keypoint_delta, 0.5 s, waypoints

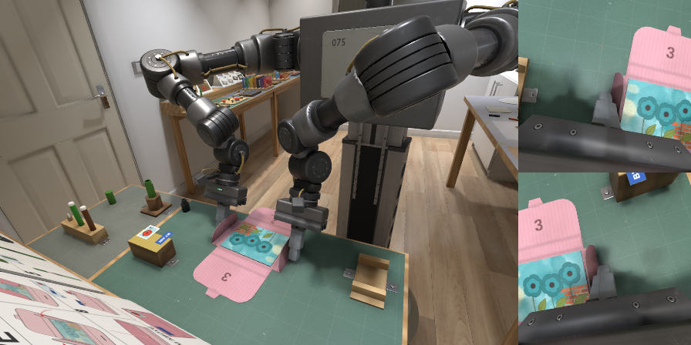R -142 449 558, -23 91 -36, -85 0 53, 0. L 45 449 442, -22 91 -36, -85 0 53, 0. Camera 1265, -4 46 89, 100 8 0

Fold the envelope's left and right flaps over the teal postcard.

R505492496503499498496500503 L494491503497501503504501498
